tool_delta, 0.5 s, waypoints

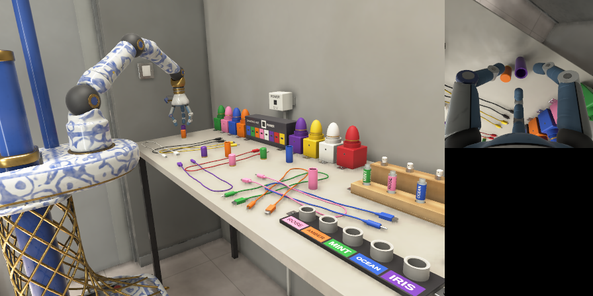R -226 286 1625, 1 100 0, 88 -1 48, 56, tips 0 -36 147, 31 18 146, -31 18 147. Base. Camera 360, -2 26 97, 100 7 0

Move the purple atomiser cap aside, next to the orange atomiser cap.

R387481457500500516499t500499500i500500500m500500500 B500500500
